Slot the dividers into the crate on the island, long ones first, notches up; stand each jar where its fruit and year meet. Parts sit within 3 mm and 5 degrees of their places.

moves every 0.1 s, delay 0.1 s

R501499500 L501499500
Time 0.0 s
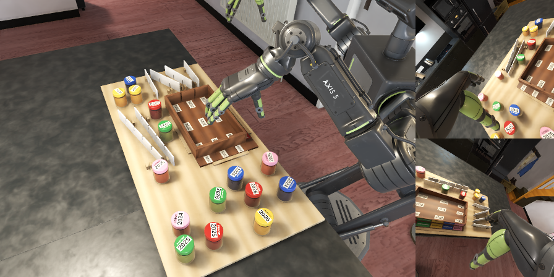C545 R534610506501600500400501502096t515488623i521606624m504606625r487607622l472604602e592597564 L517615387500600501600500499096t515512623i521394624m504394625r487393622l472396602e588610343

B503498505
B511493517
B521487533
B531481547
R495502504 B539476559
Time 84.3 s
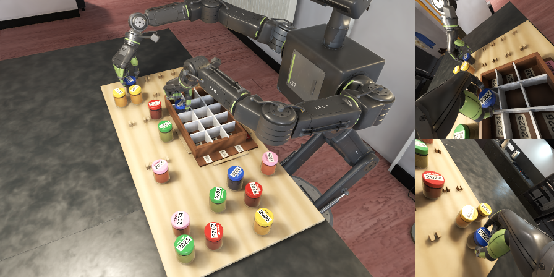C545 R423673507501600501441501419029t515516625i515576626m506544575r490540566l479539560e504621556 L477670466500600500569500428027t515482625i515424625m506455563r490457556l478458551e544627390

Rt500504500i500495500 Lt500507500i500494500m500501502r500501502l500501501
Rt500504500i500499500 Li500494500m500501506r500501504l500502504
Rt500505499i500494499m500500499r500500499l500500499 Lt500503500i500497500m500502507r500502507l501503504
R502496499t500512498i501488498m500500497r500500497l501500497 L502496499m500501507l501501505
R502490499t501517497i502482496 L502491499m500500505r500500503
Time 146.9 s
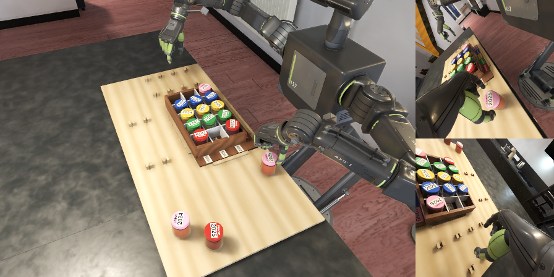C545 R469655520502600500448501414036t515512624i515581625m506544574r490540566l479539560e533628587 L548668402500600501540501409037t515489624i515417625m507456574r490460566l479461560e618631340

L501512500t500495500i500505500
L501506500500500500500t500496500i500505500
Lt500497500i500505500
Lt500497500i500505500
Lt500496500i500499500
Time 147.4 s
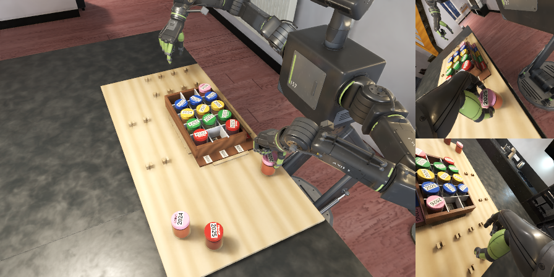C545 R469655520502600500448501414036t515512624i515581625m506544574r490540566l479539560e533628587 L548671402500600501540501409027t515482624i515424626m507456574r490460566l479461559e618632340

Lt500498500i500503500
Lt500492499i501510498m500500498r500500498l500499499
Lt501486498i502517497m500500497r500500497l501500497
Lt501483497i502518496m500500497
L501498500t501482496i502518496m500500497r500500497l501500497
L501492500m500500497r500500497
L501483500m500500497l500500498
L501471500m500500497r500500497l500500498
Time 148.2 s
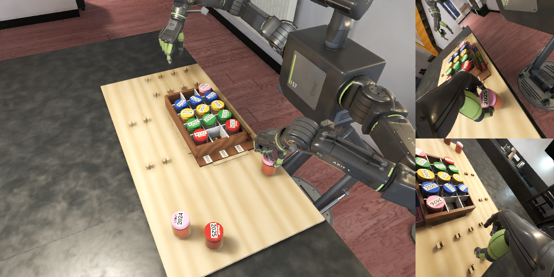C545 R469655520502600500448501414036t515512624i515581625m506544574r490540566l479539560e533628587 L548670402500600501540501409025t515481624i515426625m507456569r490460562l479461556e618632340

L500460500
L498455503500499500500m500500497r500500497l500499498e488482502
L494457509500497500500
L483470523500494500500m500500497r500499498l500499498
L473485536500490500500
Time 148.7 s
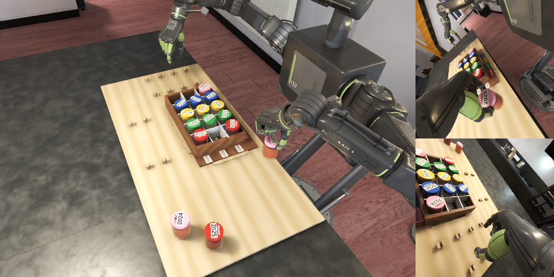C545 R469655520502600500448501414036t515512624i515581625m506544574r490540566l479539560e533628587 L547651404500600501542500409025t515481624i515426625m507456565r490460558l479460553e613625340

L467494544500488500500
L466497545500488500500m500499499r499499499l500499499e453479516
L467499545501488501500e455477521
L467499545501488501500e455478525
L467498545500487501500r500499499l500499500e455478530
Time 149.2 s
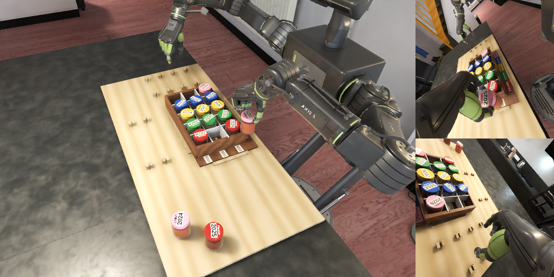C545 R469655520502600500448501414036t515512624i515581625m506544574r490540566l479539560e533628588 L528647429501600500561500421025t515481624i515426625m507455563r490458557l478459551e584612351

L467499544500487501500e457479534
L466499545500487501500e460479538
L466499544500488501500e462481542
L467499544500488501500e465484545
L467498544501487502500e468486548
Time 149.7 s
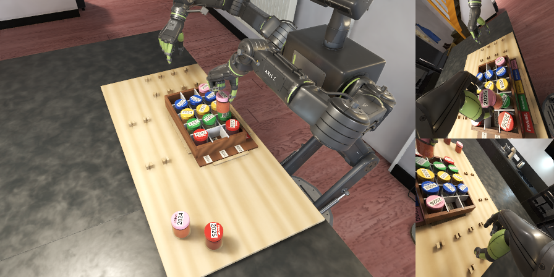C545 R469655520502600500448501414036t515512624i515581625m506544574r490540566l479539560e533628588 L510648453502600500577498437025t515481624i515426625m507455563r490458556l478458551e563602372

L467499544501487502500e471488551
L467499544500488501500e474491554
L468499542500488501500e477495555
L470499539500489501500
L475502531500491501500e482511543
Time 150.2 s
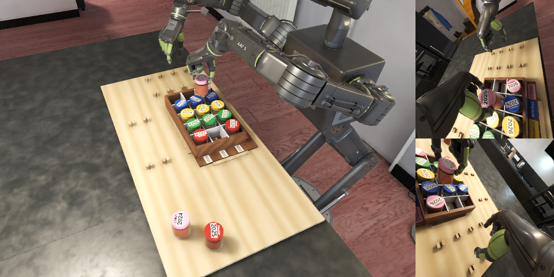C545 R469655520502600500448501414036t515512624i515581625m506544574r490540566l479539560e533628587 L492648477501600500590499456025t515481624i515426625m507455563r490458556l478458551e550598400

L482507522500493501500e485516531
L490509511501496501500
L497507504501498501500
L501504500
hold
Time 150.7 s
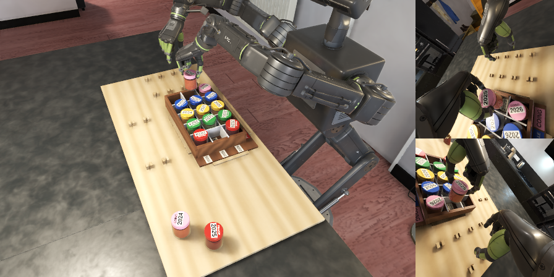C545 R469655520502600500448501414036t515512624i515581625m506544574r490540566l479539560e533628587 L485651485501600500593499464025t515481624i515426625m507455563r490458556l478458551e546603408

hold
L501498499
hold
hold
L502498498
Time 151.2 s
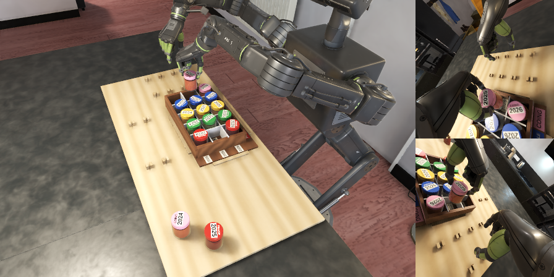C545 R469655520502600500448501414036t515512624i515581625m506544574r490540566l479539560e533628587 L485652485501600501593500464025t515481624i515426625m507455563r490458556l478458551e545603408

L502498498
hold
hold
L501505499
L500512498499500500500e495512501
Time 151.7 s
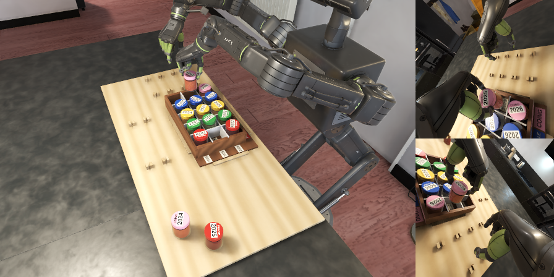C545 R469655520502600500448501414036t515512624i515581625m506544574r490540566l479539560e533628587 L485652485501600501593500464025t515481624i515426625m507455563r490458556l478458551e545603407

L500520498e493519499
L501525499e493520499
L502527500e493523498
L502526500e493525498
L502519499
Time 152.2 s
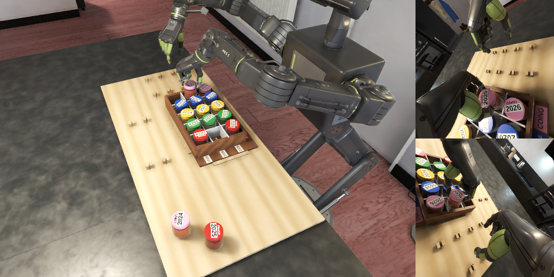C545 R469655520502600500448501414036t515512624i515581625m506544574r490540566l479539560e533628587 L485665485501600500593499464025t515481624i515426625m507455563r490458556l478458551e542615406

L501512499t501487498i501514498
L501505500t500496499i500505499
L502501500t500501500i500499500
Lt500503500i501497500
Lt500505500i500495500
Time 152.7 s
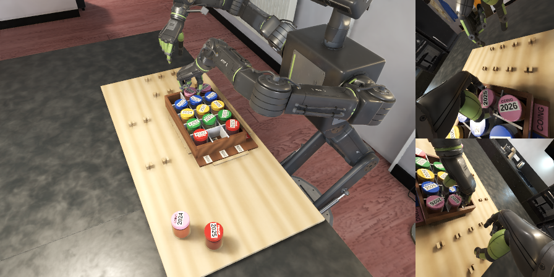C545 R469655520502600500448501414036t515512624i515581625m506544574r490540566l479539560e533628587 L485670485501600500593499464028t515483624i515425625m507455563r490458556l478458551e541617406

Lt500506500i500494500m500501505r500500503l501502503
L501499499t500504500m500501506r500501504l500501503
L501498499t500501500i500498500m500500506r500502507l500501504
L501492499m500500506r500500504l500501502
L502485498m500501505r500500504l501502504
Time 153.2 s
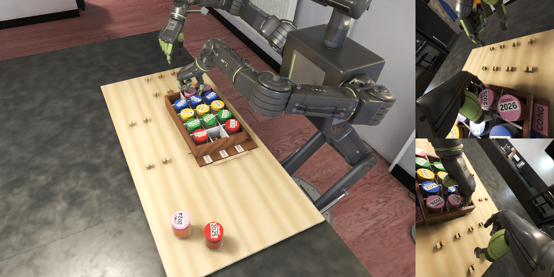C545 R469655520502600500448501414036t515512624i515581625m506544574r490540566l479539560e533628587 L485670485501600500593499464036t515488624i515419625m507456569r490459562l478459555e541617406

L503475494r500500502
L504469486t500502500i500498500m499500502r500500502l501501503
L506478468r500500502
L508490452t500502500m500500501r500501501l500500502e514496458
L509498444r500501501e517500453
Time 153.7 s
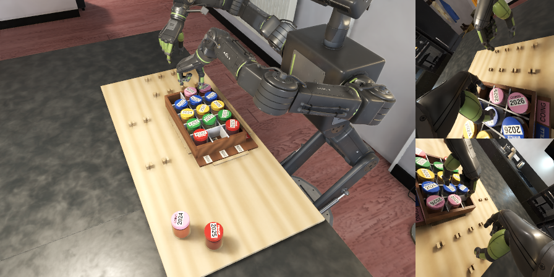C545 R469655520502600500448501414036t515512624i515581625m506544574r490540566l479539560e533628587 L486659478500600500593499464037t515489624i515417625m506456574r490459565l479461558e544612399

L509500443e520503454
L509501444500500500500e522506456
L509501445e524506459
L509499445
L509500443
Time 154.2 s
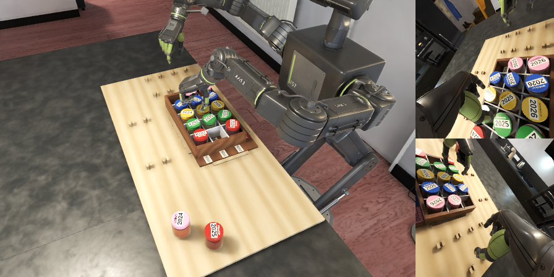C545 R469655520502600500448501414036t515512624i515581625m506544574r490540566l479539560e533628587 L490659448500600500593500464038t515490624i515417625m506457574r490460566l479461560e555614374

L509500443
L510500444
L510500444e531508473
L509501444e532506476
L509501444
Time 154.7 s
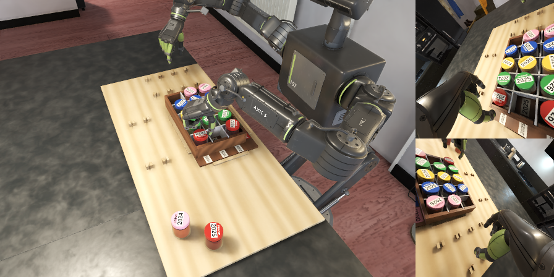C545 R469655520502600500448501414036t515512624i515581625m506544574r490540566l479539560e533628588 L494660418500600500593500464038t515490624i515417625m506457574r490460566l479461560e572619356

L509500444
L510500444
L510500444
L509500444e525507489
L509500444500499500500e521503492
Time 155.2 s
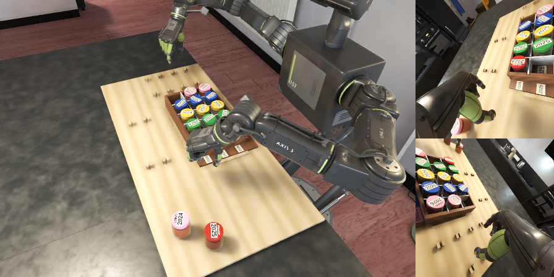C545 R469655520502600500448501414036t515512624i515581625m506544574r490540566l479539560e533628588 L498660385500600500593500464038t515490624i515417625m506457574r490460566l479461560e591625345

L509501444
L510501444
L509500447
L508500451
L507500458
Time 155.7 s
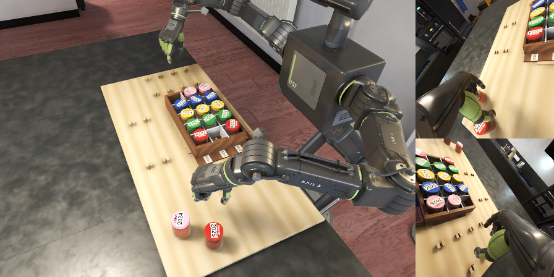C545 R469655520502600500448501414036t515512624i515581625m506544574r490540566l479539560e533628588 L502661358499600501593501464038t515490624i515417625m506457574r490460566l479461560e598628342

L506499467
L504499479
L503499488
L502499495
hold
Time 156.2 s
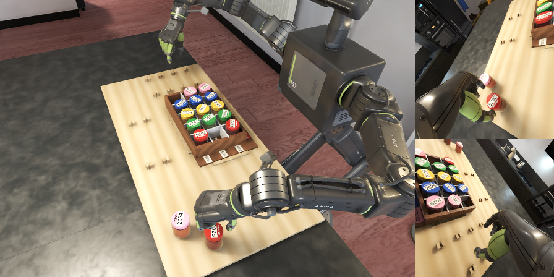C545 R469655520502600500448501414036t515512624i515581625m506544574r490540566l479539560e533628588 L504661343499600501593501464038t515490624i515417625m506457574r490460566l479461560e599629342

L501499500
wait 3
L501499501
L500499502
hold
hold
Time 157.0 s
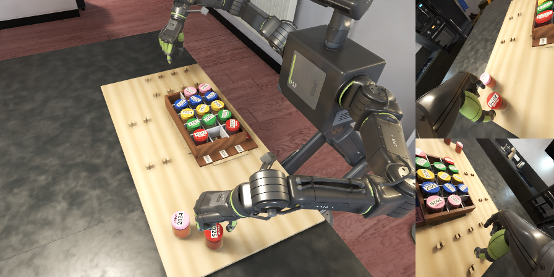C545 R469655520502600500448501414036t515512624i515581625m506544574r490540566l479539560e533628588 L504661343499600500593501465038t515490624i515417625m506457574r490460566l479461560e598629342

hold
L502504500
L502509500e501500499
L502516500
L502520500t500494500i500505500
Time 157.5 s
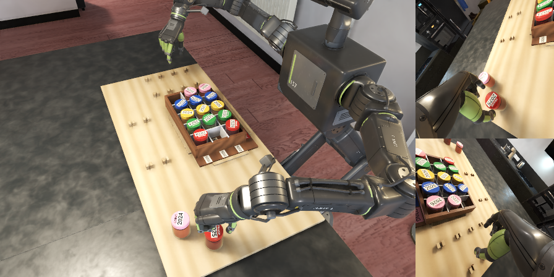C545 R469655520501600500448501414036t515512624i515581625m506544574r490540566l479539560e533627588 L504665343499600500594501465038t515490624i515417625m506457574r490460566l479461560e599630342

L502519500
L501512499i500505500
L501506500t500496500i500505500
L501502500t500497500i500505500
Lt500497500i500502500
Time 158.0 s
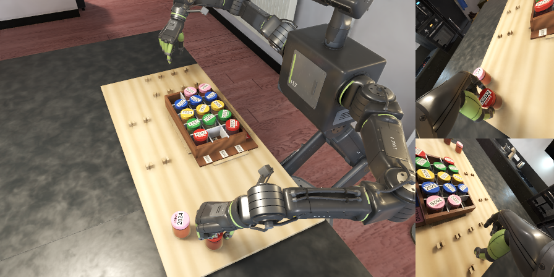C545 R469655520502600500448501414036t515512624i515581625m506544574r490540566l479539560e533627588 L504671343499600500594501465028t515483624i515424625m506457574r490460566l479461560e600633342

Lt500501500i500499500
Lt501495499i501506499m500500499l500500499
Lt501488498i502513498m500500497r500500497l501500497
Lt501483497i502518496
Lm500500497r500500497l501499497
L501497501t501483497i502517497m500500497r500500497l501499497
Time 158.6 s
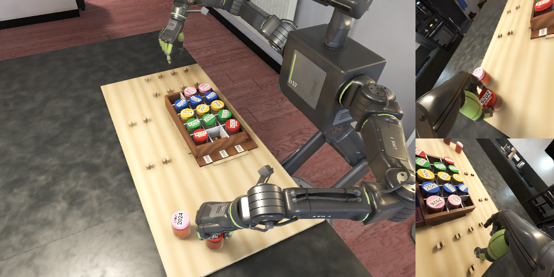C545 R469655520502600500448501414036t515512624i515581625m506544574r490540566l479539560e533627588 L504672342499600500594501465025t515482624i515426625m506457572r490460564l479461557e600633342

L501491500m500500497r500500497
L501483500m500500497r500500497l500500498
L501471500m500500497r500500497l500500498
L501461502
L501454505m500500497r500499498l500499498e492481503
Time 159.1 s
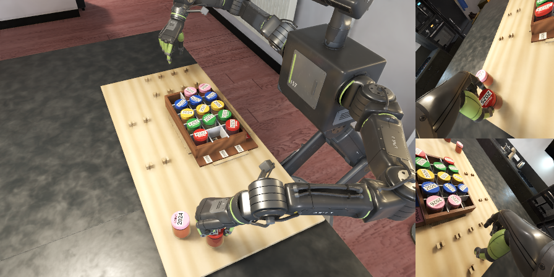C545 R469655520502600500448501414036t515512624i515581625m506544574r490540566l479539560e533627588 L504665342499600500594501465025t515482624i516426625m507456567r490460560l479460554e599631342

L502455510e494480504
L502468527e498485503
L503484544t502482497i501516496m500499498r499499499l500499499
L503492553
L503496554
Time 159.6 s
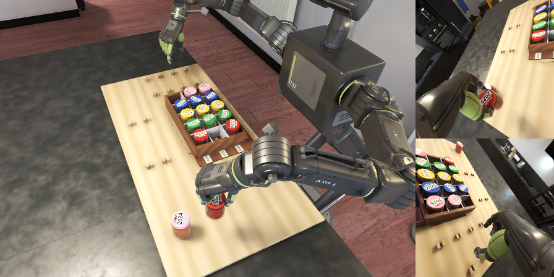C545 R469655520502600500448501414036t515512624i515581625m506544574r490540566l479539560e533628588 L505648354500600500593500464025t515482624i516426625m507456564r490459558l479459552e598623343

L503499556m500499499r500499499
L503499556e492492503
L503499555e488490505
L503498556e486490506
L504499555e482491508
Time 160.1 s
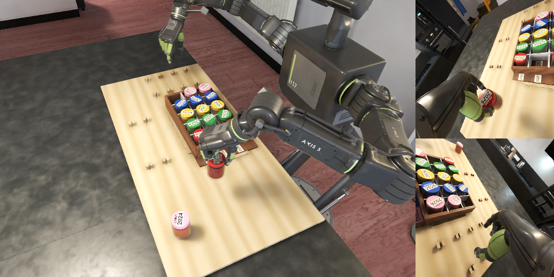C545 R469655520502600500448501414036t515512624i515581625m506544574r490540566l479539560e533628588 L506647383500600500593500464026t515481624i515426625m507455562r490458556l478459551e595620344

L504498555e478488511
L504498555e475489513
L503498555e473487516
L503499553e473486518
L503499549501501500500e474487519
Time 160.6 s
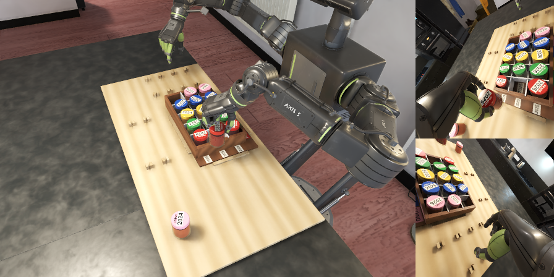C545 R469655520502600500448501414036t515512624i515581625m506544574r490540566l479539560e533628588 L508647416500600500593500464026t515481624i515426625m507455562r490458556l478459551e580612353

L504503539
L503506528
L502508515
L502508505
hold
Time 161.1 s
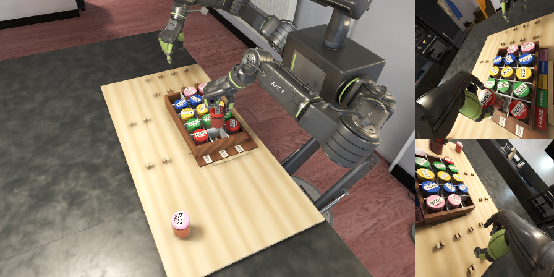C545 R469655520502600500448501414036t515512624i515581625m506544574r490540566l479539560e533628588 L509651432501600500593499464026t515481624i515426625m507455562r490458556l478459551e573611358

hold
hold
hold
hold
L501499499
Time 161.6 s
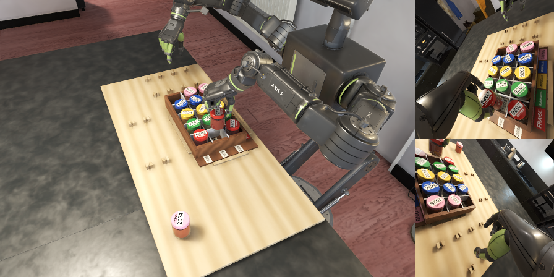C545 R469655520502600500448501414036t515512624i515581625m506544574r490540566l479539560e533628588 L509652432501600501593500464026t515481624i515426625m507455562r490458556l478459551e573611358

hold
hold
L502498499
hold
hold
L501505499
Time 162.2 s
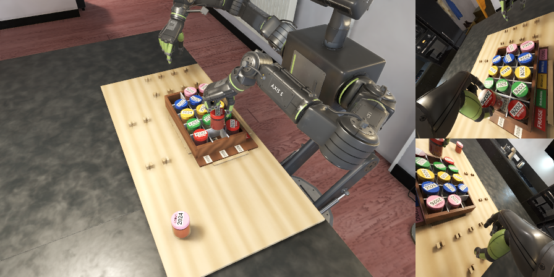C545 R469655520502600500448501414036t515512624i515581625m506544574r490540566l479539560e533628588 L509652432501600501593500464026t515481624i515426625m507455562r490458556l478459551e573611358

L501513499
L501521500
L501525500
L501528500e497511499
L501526499
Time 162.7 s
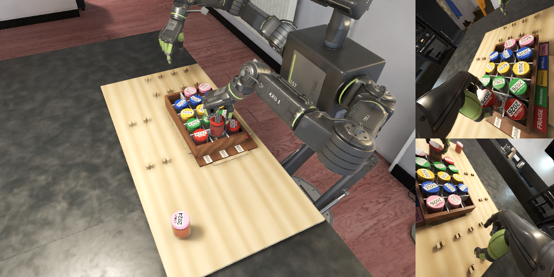C545 R469655520502600500448501414036t515512624i515581625m506544574r490540566l479539560e533628588 L509660432501600501593500464026t515481624i515426625m507455562r490458556l478459551e572615357

L502519499
L502512499t501487498i501513498
L501505499t500496499i500504499
L501501500t500501500i500499500
Lt500503500i500497500
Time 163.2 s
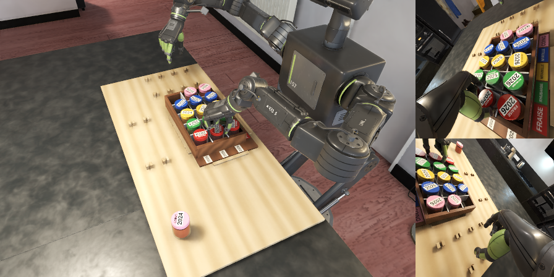C545 R469655520502600500448501414036t515512624i515581625m506544574r490540566l479539560e533628588 L509670432501600501593500464026t515482624i515426625m507455562r490458556l478459551e571619356

Lt500505500i500495500
Lt500506500i500494500m500501505r500501502l500501502
Lt500504500m500502507r500502506l500502505
Li500498500m500501508r500500505l500501504
L502494499m500500506r500501503
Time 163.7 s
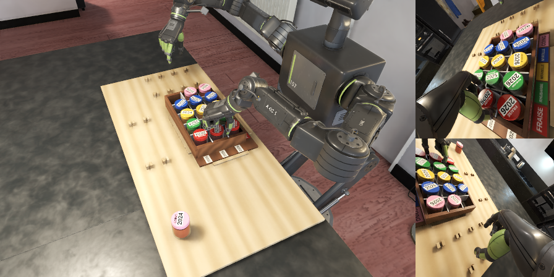C545 R469655520502600500448501414036t515512624i515581625m506544574r490540566l479539560e533628587 L509670432501600501593500464036t515488624i514418625m507456568r490459560l478460554e571620356

L501486499m500500505r500500502l500500502
L500476496t500499500r500500502
L499471490t500502500i500498500r500500502
L495478475r500500502l501500502
L489489460r500500502
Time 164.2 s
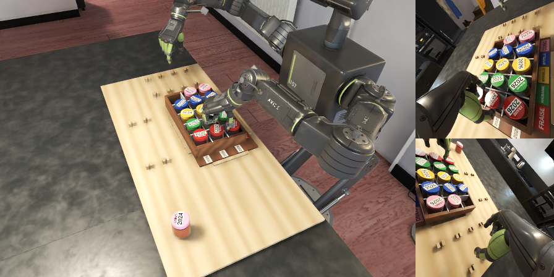C545 R469655520502600500448501414036t515512624i515581625m506544574r490540566l479539560e533628587 L508660429500600501593500463037t515489624i514418625m507457574r490459564l478460557e575616355

L487498451500499500500r500500502e520506486
L486500449l500500501
L487500449
L487501450499500500500l500501501
L487501450
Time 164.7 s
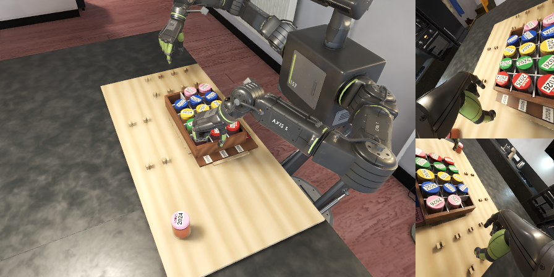C545 R469655520502600500448501414036t515512624i515581625m506544574r490540566l479539560e533628588 L500659403500600501593500464039t515490624i514417625m506457574r490459566l478460559e584621348

L486501450
L487502449
L487502450
L487501450e499505500
L487500451e495503502
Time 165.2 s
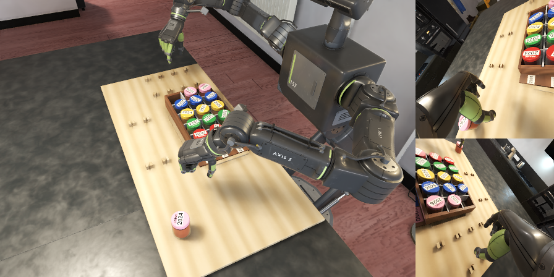C545 R469655520502600500448501414036t515512624i515581625m506544574r490540566l479539560e533628588 L491661376500600500593500464039t515490624i514417625m507457574r490459566l478461560e585625347

L487501454e492504504
L488501458e488503506
L491501464e488502506
L494500472
L496499482
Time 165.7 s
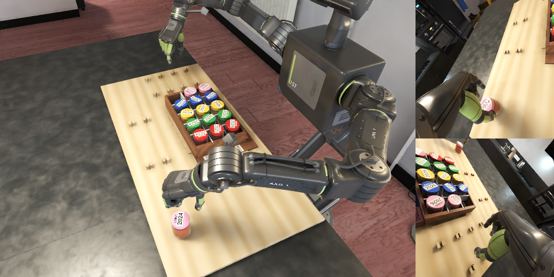C545 R469655520502600500448501414036t515512624i515581625m506544574r490540566l479539560e533628588 L485661356500600500593500464039t515490624i514417625m506457574r490459566l478461560e581626349

L498499490
L500499495
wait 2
L501499500
hold
L501501500
